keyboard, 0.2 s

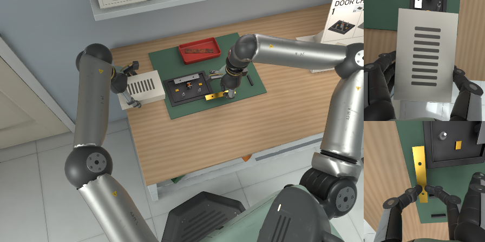R 231 919 499, 0 100 -1, -28 1 96, 3, tips 0 -13 143, 23 94 136, 0 8 143, -23 94 136. L -116 868 461, 42 90 13, 31 -1 -95, 99, tips 0 59 145, 23 -57 146, 0 -57 146, -23 -57 146. Base. Camera 967, 6 93 37, 100 -7 0

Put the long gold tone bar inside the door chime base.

R> a17 r16 w6 q1 x3 thumb 0 2 -1 middle 0 -2 -2 ring 0 -1 1 L> x15
